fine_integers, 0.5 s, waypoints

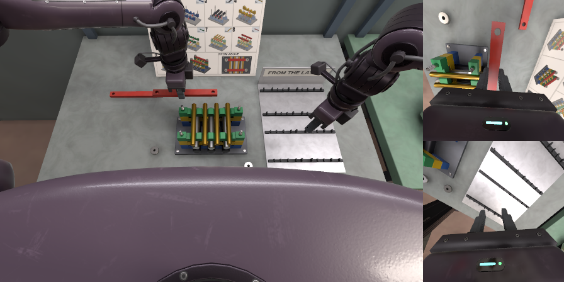R 367 -296 169, 0 0 -100, 65 -76 0, 36. L 502 96 134, 0 0 -100, 100 1 0, 21. Base. Head 0 68. Camera 114 -1 669, 37 0 -93, 0 -100 0
36744,-29596,16875,29484,10823,70,3617,50217,9612,13419,22136,22288,0,2128,0,0,0,-8,11851

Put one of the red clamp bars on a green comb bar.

36662,-29655,16887,29485,10810,53,3617,44865,1116,15127,22164,22291,-44,0,24,-1,-3,-8,11848
